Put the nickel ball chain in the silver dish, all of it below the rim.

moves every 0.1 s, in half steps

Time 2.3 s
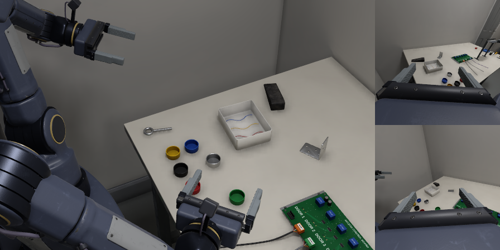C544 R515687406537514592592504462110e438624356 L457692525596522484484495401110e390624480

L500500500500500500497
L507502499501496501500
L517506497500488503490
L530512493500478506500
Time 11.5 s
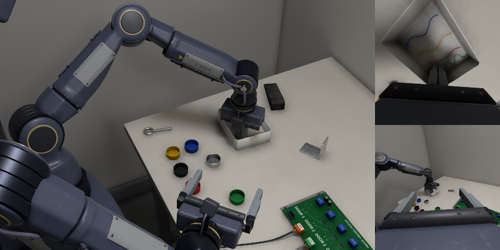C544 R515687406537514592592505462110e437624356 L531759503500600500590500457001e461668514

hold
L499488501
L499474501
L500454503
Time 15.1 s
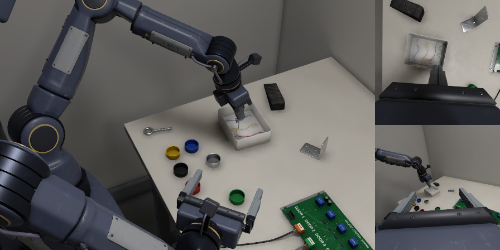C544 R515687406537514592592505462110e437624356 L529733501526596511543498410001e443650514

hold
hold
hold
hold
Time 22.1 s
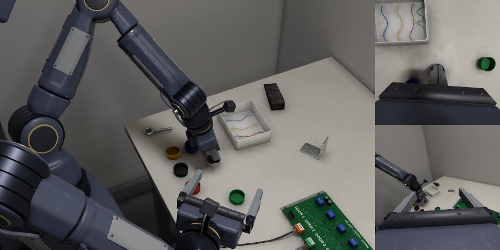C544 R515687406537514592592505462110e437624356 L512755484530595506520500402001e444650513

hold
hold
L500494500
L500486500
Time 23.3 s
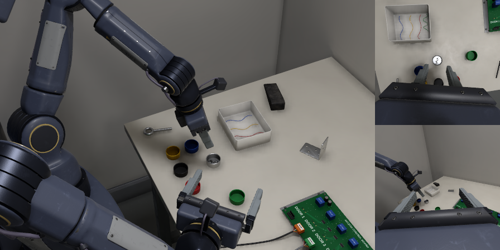C544 R515687406537514592592505462110e438624356 L506736483531595506520500402045e429640511

L490484499
hold
hold
L499498499
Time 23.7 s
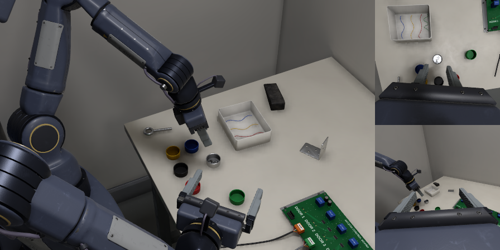C544 R515687406537514592592505462110e438624356 L505734483530595506520500402045e427639510

hold
hold
hold
hold
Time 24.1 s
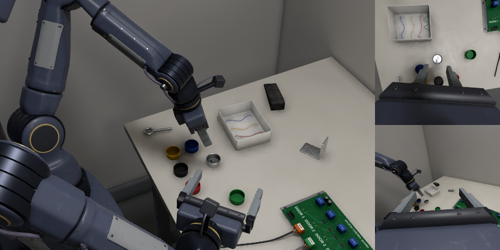C544 R515687406537514592592505462110e438624356 L505734483530595506520500402045e427639510

hold
hold
hold
hold
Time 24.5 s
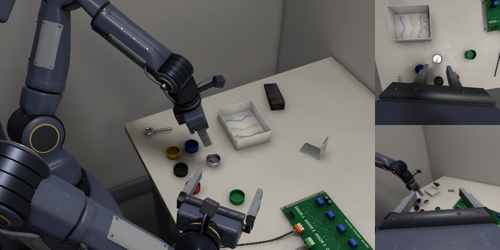C544 R515687406537514592592505462110e438624356 L505734483530595506520500402045e427639510

done
